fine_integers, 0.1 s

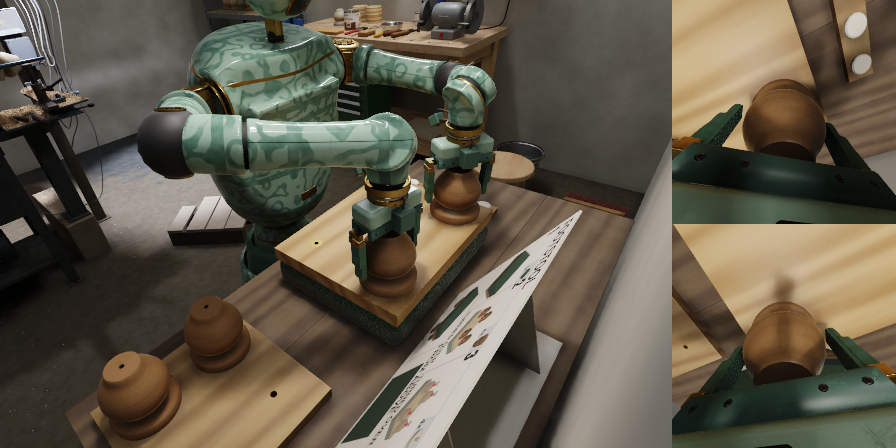R 556 -198 128, 0 1 -100, 19 98 1, 110. L 554 58 126, -1 0 -100, 61 79 0, 110. Base. Camera 847 -623 568, -56 59 -58, 75 65 -7
55635,-19848,12813,-3000,-31249,-141,11000,55364,5838,12649,-10097,-29697,25,11000,0,0,0

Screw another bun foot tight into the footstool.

55675,-19851,12773,-3090,-31236,-139,7000,55432,5832,12586,-10167,-29672,25,7000,5,7,0
